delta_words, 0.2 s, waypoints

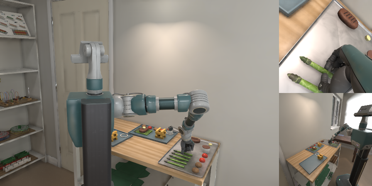R 311 688 1255, -11 98 -14, 49 18 85, 3, tips 17 33 106, 18 58 107, 6 43 74, -10 40 66, -22 39 59. Base. Camera 691, 1 22 98, 100 -3 0

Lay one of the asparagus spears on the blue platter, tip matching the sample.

R up 8 tipaway 0 close 3t500504498i500498498m500500497r500500497l501500497 B500500500
